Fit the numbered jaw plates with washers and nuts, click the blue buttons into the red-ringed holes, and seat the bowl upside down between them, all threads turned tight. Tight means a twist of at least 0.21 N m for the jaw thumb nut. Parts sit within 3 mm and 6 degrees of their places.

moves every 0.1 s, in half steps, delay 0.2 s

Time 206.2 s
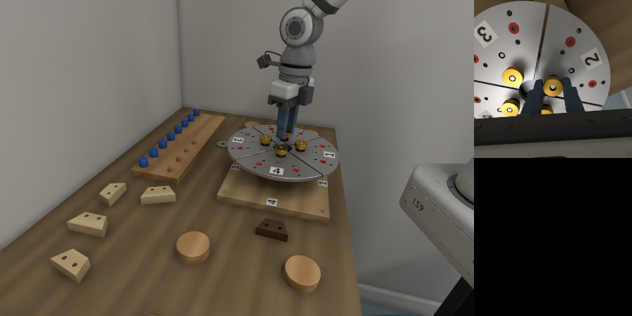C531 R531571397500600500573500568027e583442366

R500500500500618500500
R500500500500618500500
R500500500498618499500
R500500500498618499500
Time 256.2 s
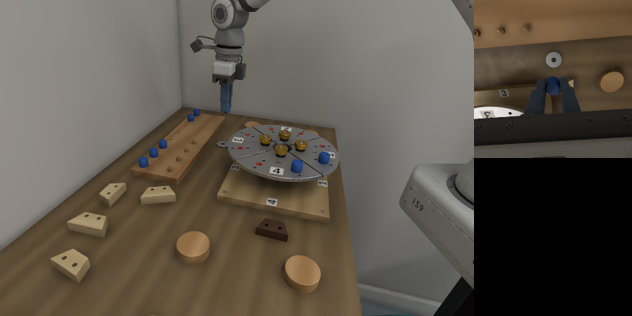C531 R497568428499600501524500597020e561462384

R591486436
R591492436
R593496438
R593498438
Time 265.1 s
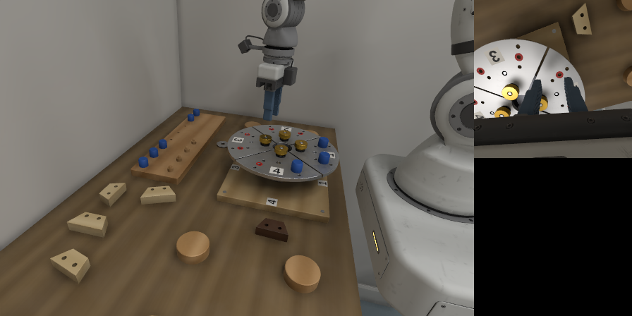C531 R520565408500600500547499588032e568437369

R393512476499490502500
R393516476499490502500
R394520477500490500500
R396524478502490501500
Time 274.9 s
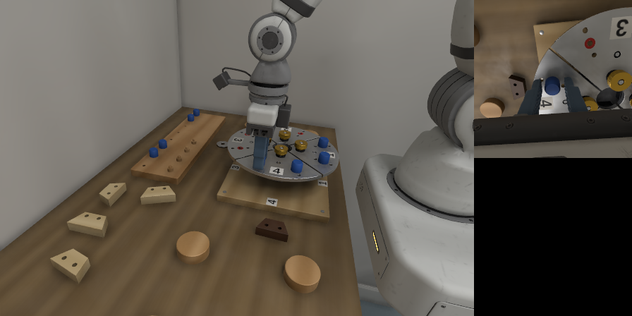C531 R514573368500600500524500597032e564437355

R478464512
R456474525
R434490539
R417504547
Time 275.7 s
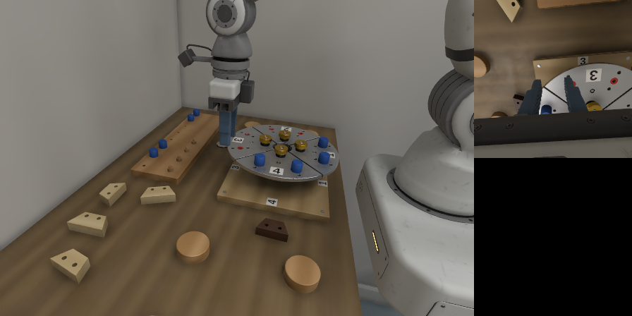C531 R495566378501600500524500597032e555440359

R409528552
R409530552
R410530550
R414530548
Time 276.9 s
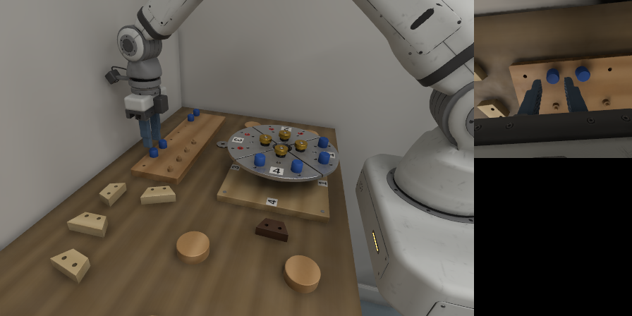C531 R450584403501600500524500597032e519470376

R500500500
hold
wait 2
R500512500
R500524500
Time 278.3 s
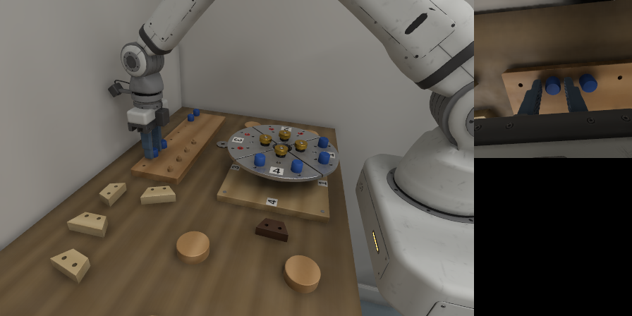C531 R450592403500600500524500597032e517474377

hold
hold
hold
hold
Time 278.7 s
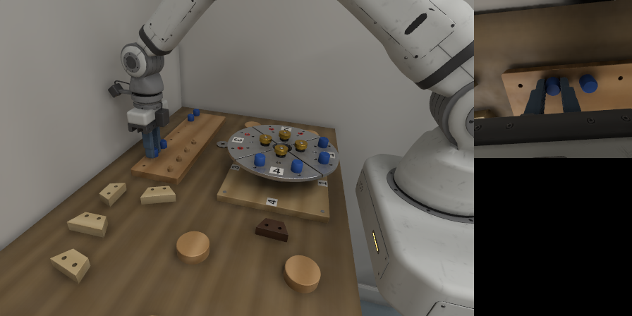C531 R450592403500600500524500597020e517474377

R501480498
R503462499
R512446496
R527438491
R555440480
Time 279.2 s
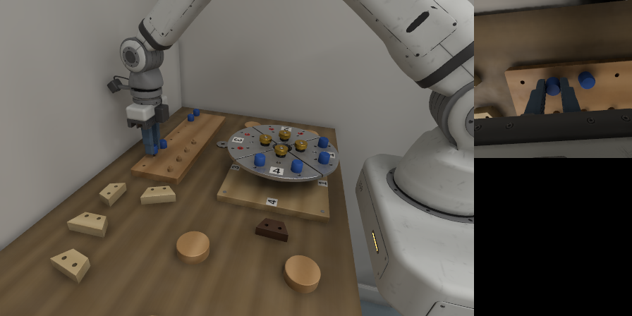C531 R450588403500600500524500597020e518472377

R583450469
R597456466
R597458466
R597460466
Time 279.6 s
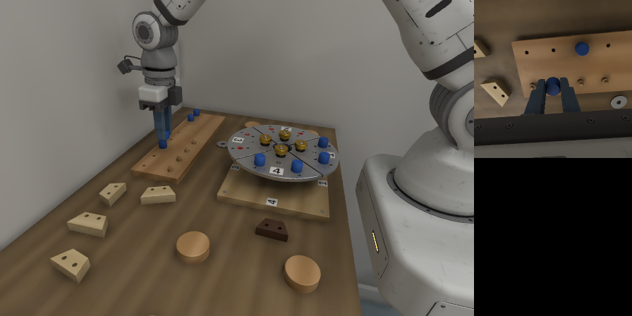C531 R461576399499600500524500597020e529459373

R598462464
R598466464
R597472466
R584484470
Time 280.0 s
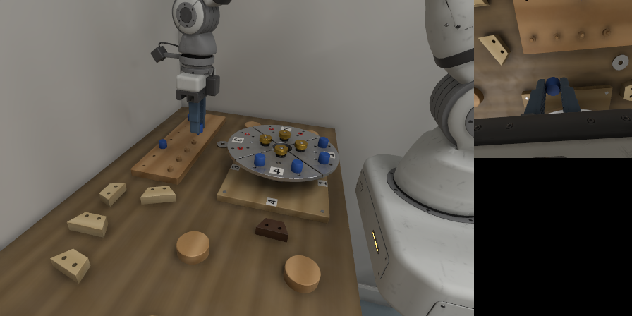C531 R483567391499600500524500597020e546445366

R570498475
R546518483
R524530491
R508526498
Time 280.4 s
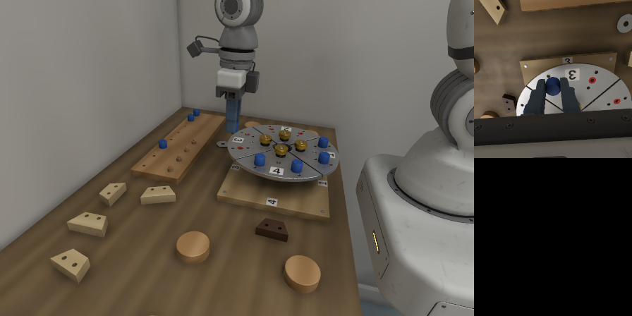C531 R501564385499600500524500597020e561438361

R503516499
R501508498
R500504500
hold
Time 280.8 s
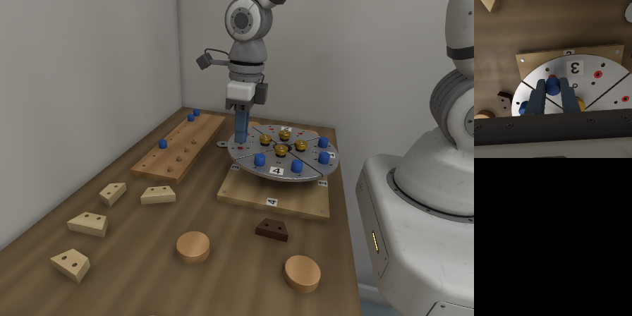C531 R505569384500600500524500597020e560439361

hold
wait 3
R498502499
R498506499
R498508499
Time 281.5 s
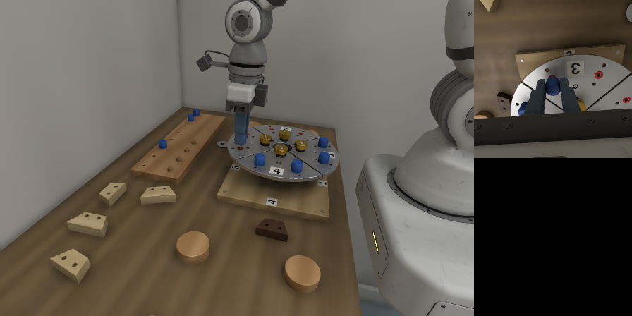C531 R505569384500600500524500597020e559439362

R500508500
R500508500
R500508500
R500508500
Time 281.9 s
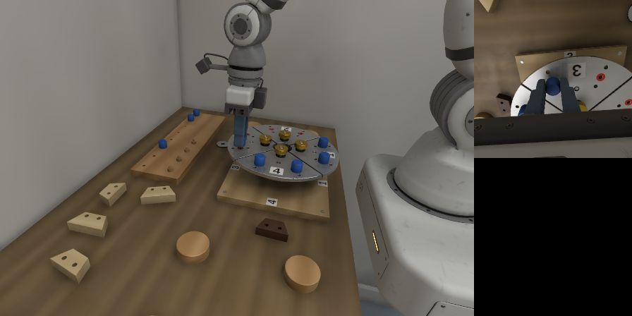C531 R504571384500600500524500597020e558439362

R502506501
R502504501
hold
R500502500
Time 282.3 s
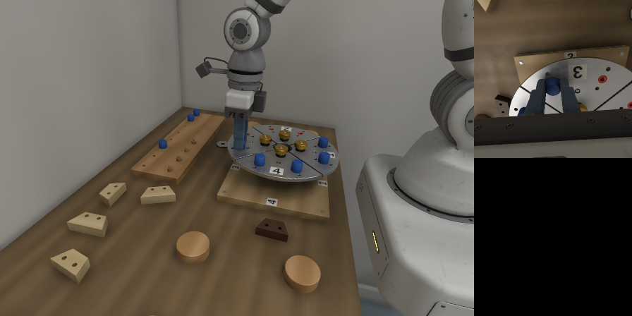C531 R504573384500600500524500597020e556440363

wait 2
R500506500
R500512500
R500516500
R500520500
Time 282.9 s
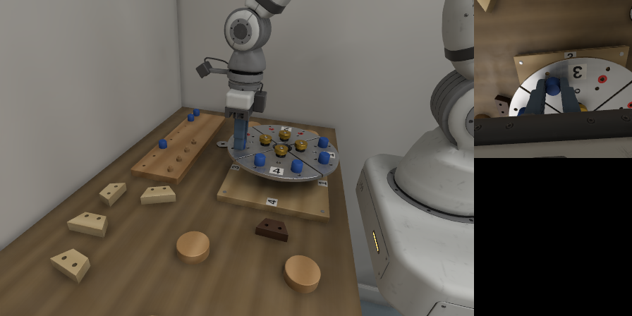C531 R504573384500600500524500597020e556440363

R500520500
R500522500
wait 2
R500516500
R500510500
R500506500
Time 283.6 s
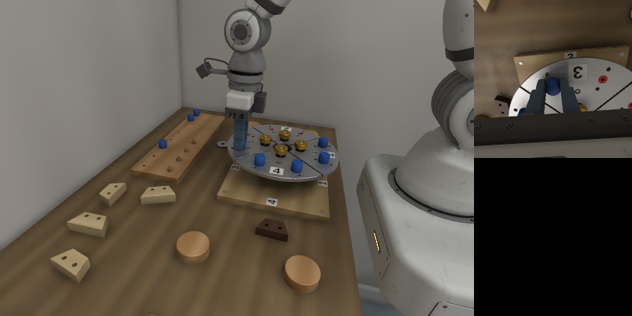C531 R504573384499600500524500597020e556440363

R500502500
hold
hold
R500502500500500500512
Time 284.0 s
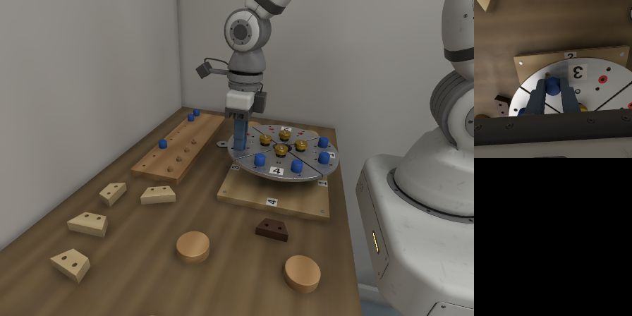C531 R504573384500600500524500597020e556440363

hold
hold
hold
R500490500
R500476500
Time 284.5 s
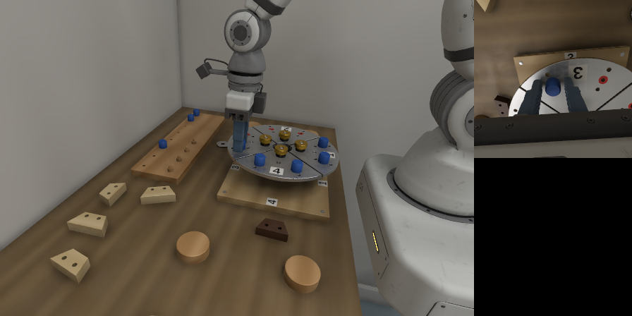C531 R504573384500600500524500597032e556440363

R492466505
R480464513
R457476528
R435494540
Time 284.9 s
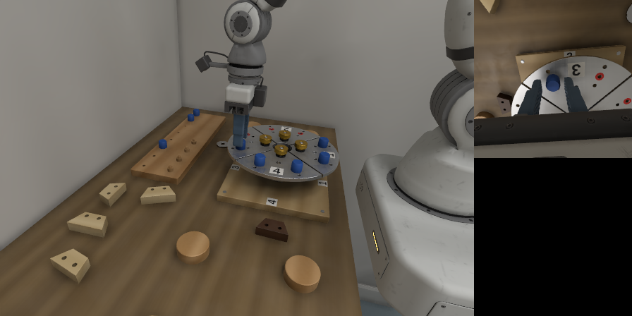C531 R504569384499600500524500597032e559439362

R420512549
R415522553
R414526555
R414528555
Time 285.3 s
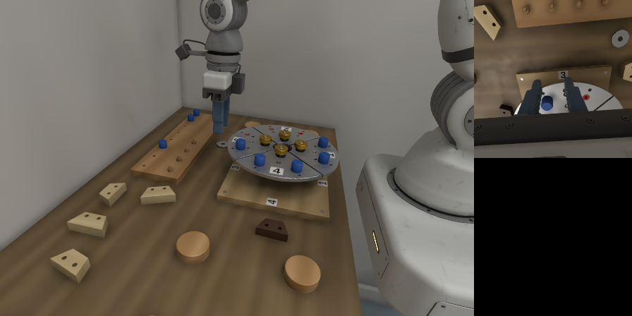C531 R491567392500600500524500597032e552443366

R415532553
R414532552
R416530552
R423530549
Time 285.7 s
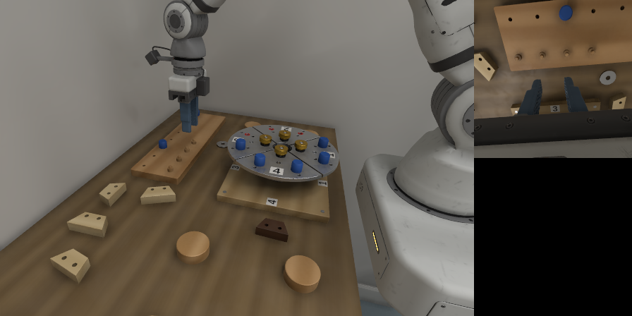C531 R472573404500600500524500597032e536454374

R439532538
R462534523
R483530513
R495520504
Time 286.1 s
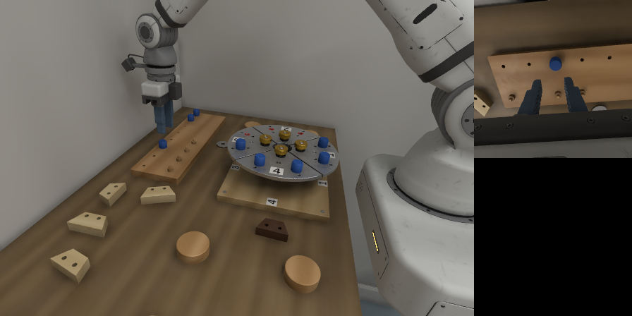C531 R455580414500600500524500597032e524468381

R500508500
R501504498
hold
hold
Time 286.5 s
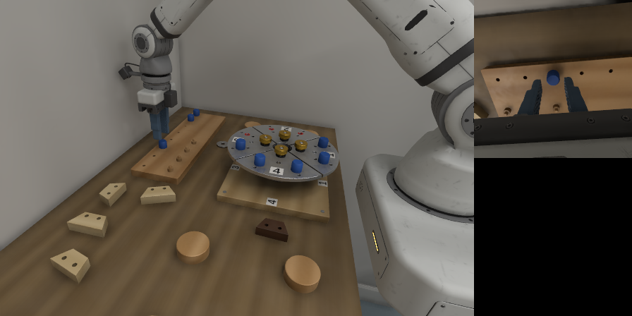C531 R453584415500600500524500597032e521472382

hold
R500512500
R502524501
R502528501
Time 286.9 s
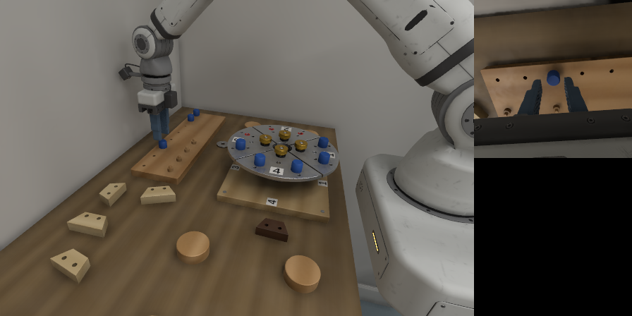C531 R453585415500600500524500597032e521472382

R500526500
R501518498
R500510500
R500504500
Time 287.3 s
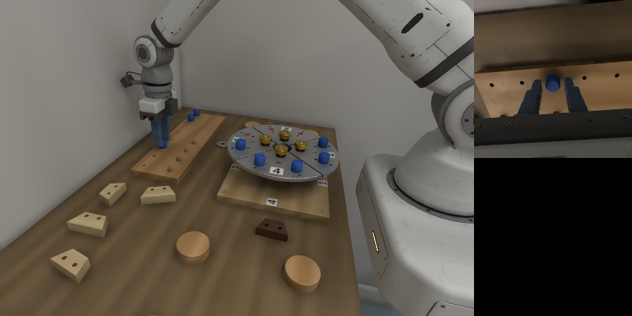C531 R453590415500600500524500597032e519475383

hold
R500500500500500500468
hold
hold
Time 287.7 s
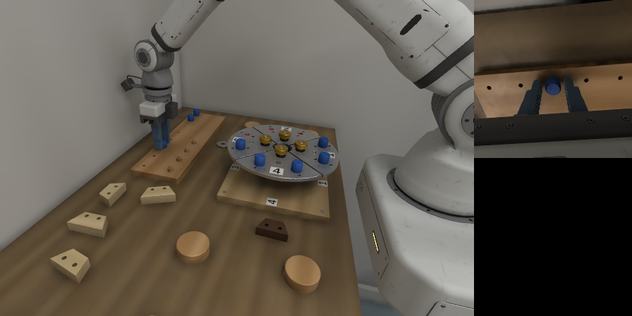C531 R453592415500600500524500597032e519475384

hold
hold
hold
hold
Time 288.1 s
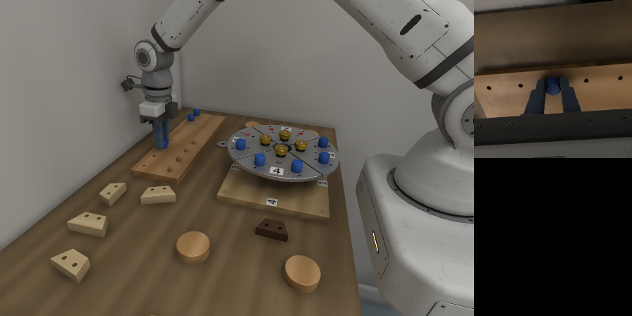C531 R453592415500600500524500597020e519475384

hold
R500482500
R503462499
R514446497
R530438493
R556442485
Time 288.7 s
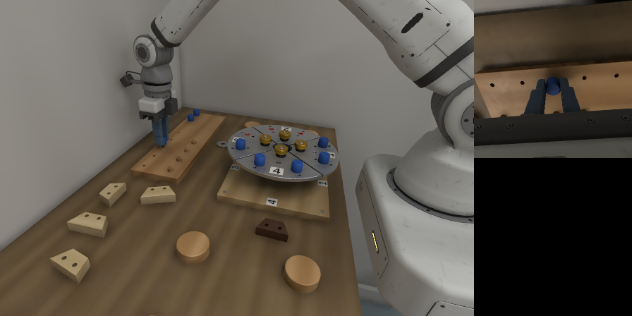C531 R453588415499600500524500597020e520473383

R584450479
R597456476
R600458475
R598460474499500497500
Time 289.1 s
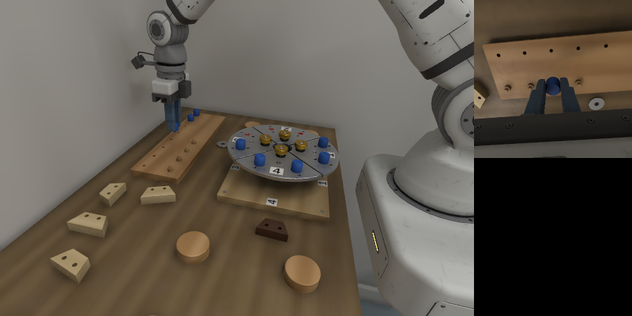C531 R465576412499600500524500597020e531460379

R598462474
R600466475
R600472475
R589484478
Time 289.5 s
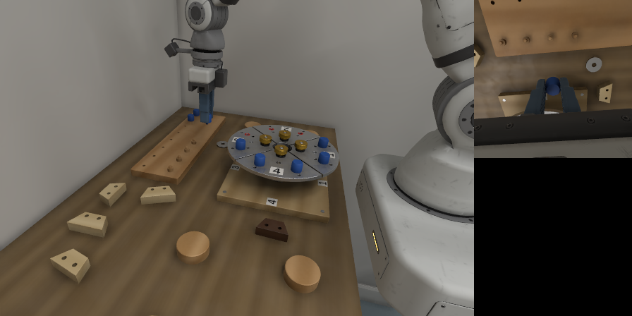C531 R486567407500600500524500597020e547447373

R572498483
R544518490
R523530493
R509526496
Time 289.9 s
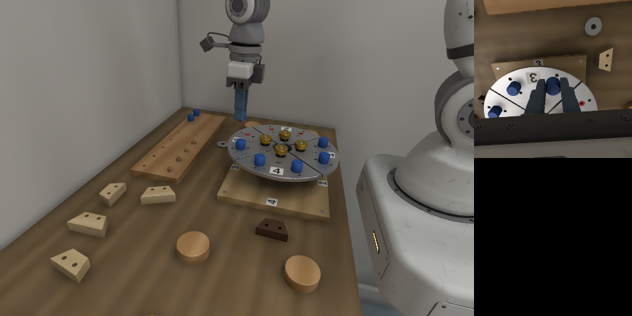C531 R506564402500600500524500597020e561439368

R503516499
R502508501
R499504502
R500502500
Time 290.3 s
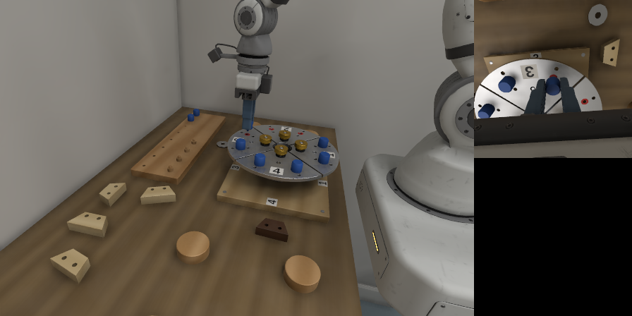C531 R509569401500600500524500597020e560440369

R500500500
hold
hold
R500500500
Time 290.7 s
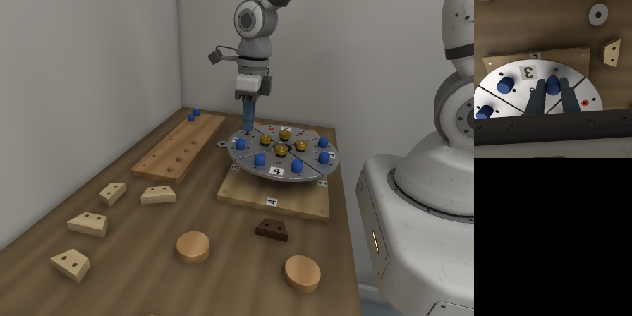C531 R509569402500600500524500597020e560440369

R500502500
R500504500
R500506500
R500508500
R500508500
R500508500
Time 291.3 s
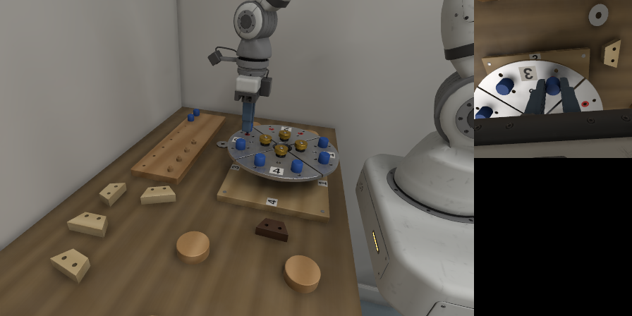C531 R509570402500600500524500597020e559440370

R500508500
R500508500
R500504500
hold
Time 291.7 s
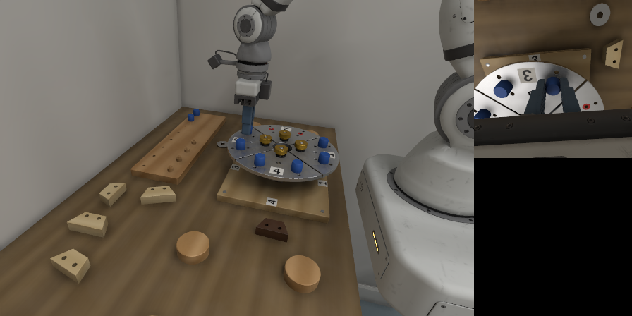C531 R509572402500600500524500597020e558441370

hold
R500508500
R500512500
R500516500
R500520500
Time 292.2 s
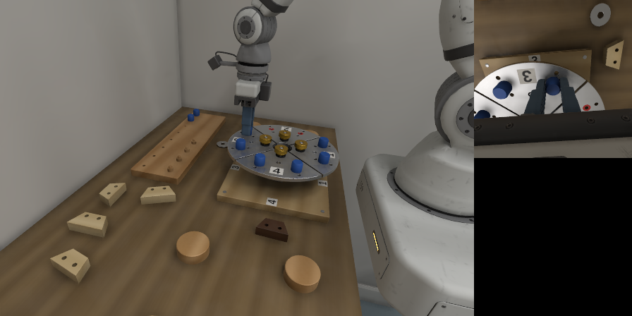C531 R509573402500600500524500597020e557441371

R500520500
R500522500
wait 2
R500516500
R500510500
R500506500
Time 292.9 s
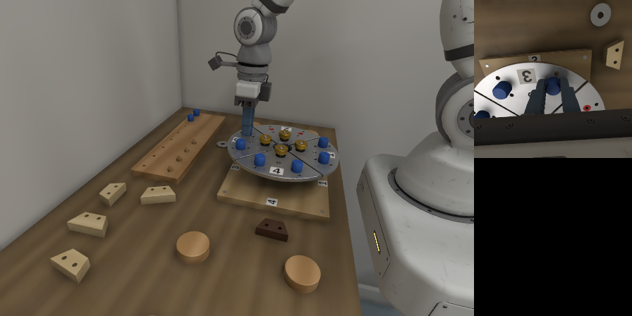C531 R509573402500600500524500597020e557442371

R500502500
hold
hold
R500502500500500500512
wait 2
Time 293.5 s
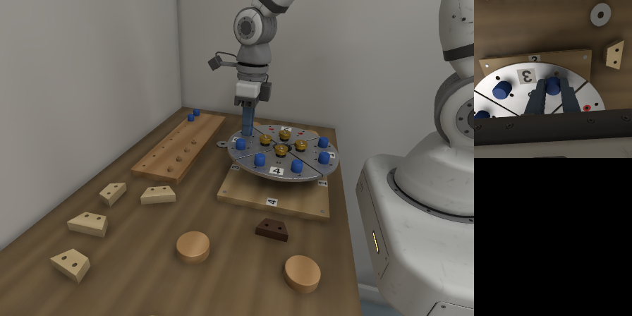C531 R509573402500600500524500597020e557441371

hold
hold
hold
R500490500
R500474500
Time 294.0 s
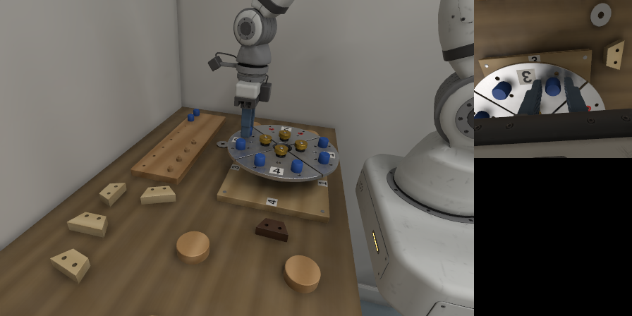C531 R509573402500600500524500597032e557441371

R495464509
R485466524
R469478547
R454498566
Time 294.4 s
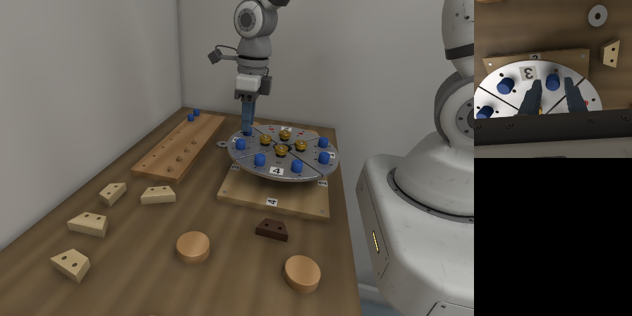C531 R509568402500600500524500597032e560440369

R443512580
R440520585
R439522587
R439524587
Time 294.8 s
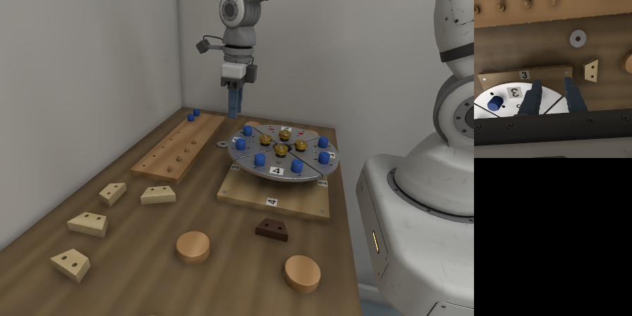C531 R499567415500600500524500597032e554444376

R439524587
R439524587
R439524587
R439524587
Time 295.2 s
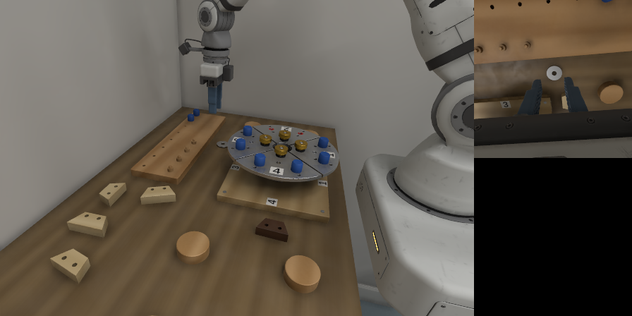C531 R486572434500600500524500597032e542456389

R440524585
R443522580
R456526564
R472532541
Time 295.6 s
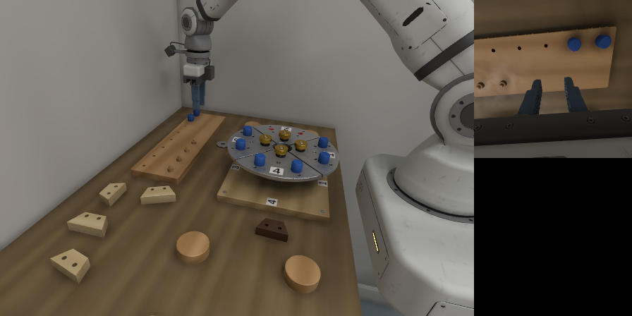C531 R472577453500600500524500597032e533472400

R486528522
R495520509
R499510502
R501504498
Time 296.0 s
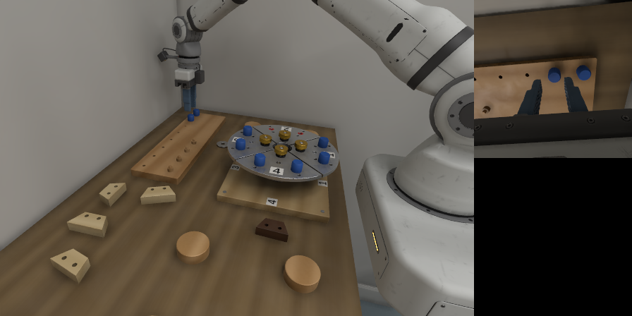C531 R465583463500600500524500597032e527485407

R501502498
hold
hold
hold
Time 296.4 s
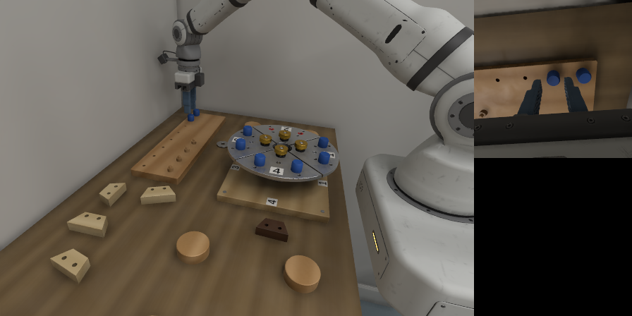C531 R465584464500600500524500597032e527486407

R500510500
R502524501
R503530499
R503526499
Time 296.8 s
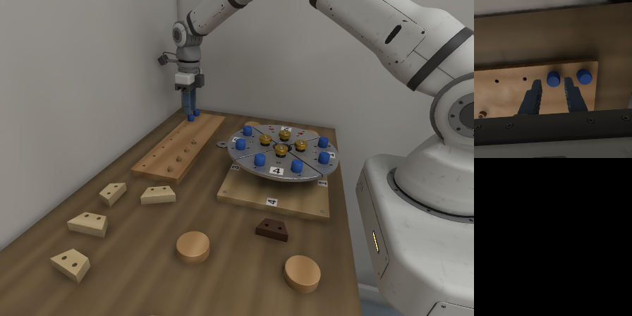C531 R465586464500600500524500597032e527486407

R500516500
R500510500
hold
hold
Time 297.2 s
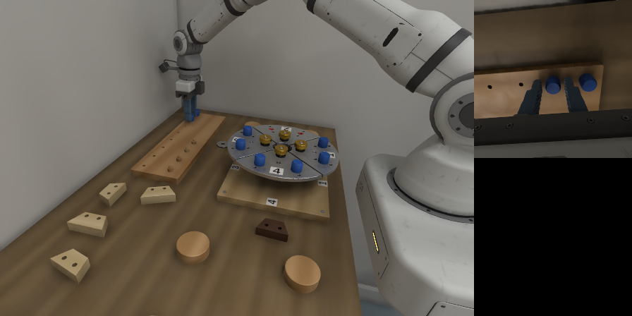C531 R465591464500600500524500597032e526489408

R500500500500500500468
hold
hold
hold
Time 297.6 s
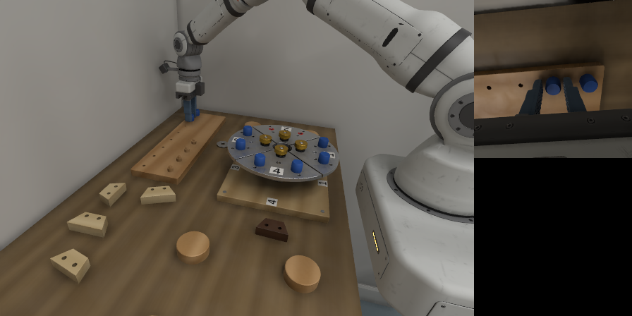C531 R465592464500600500524500597025e526489409

hold
hold
R500482500
R501462498
R511446493
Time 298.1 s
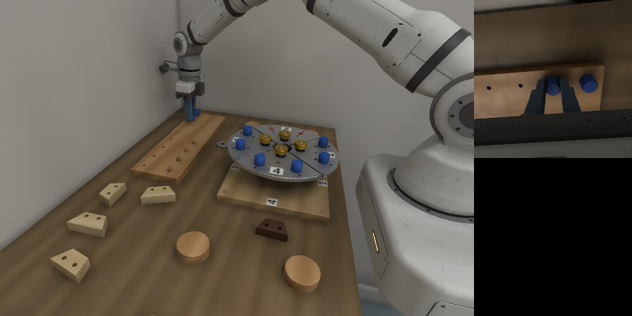C531 R465591464500600500524500597020e526489409

R525442483
R548448464
R571462445
R584468437
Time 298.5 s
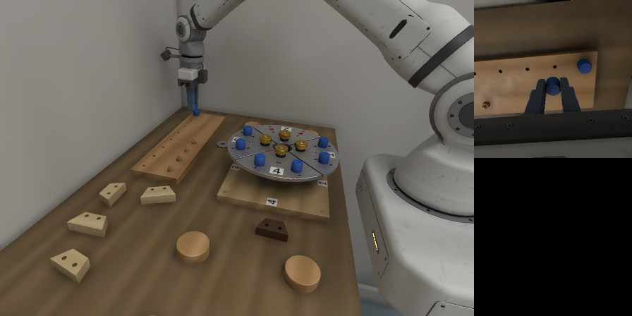C531 R469580461500600500524500597020e529481406

R587470436
R587472436
R588474434
R588472434
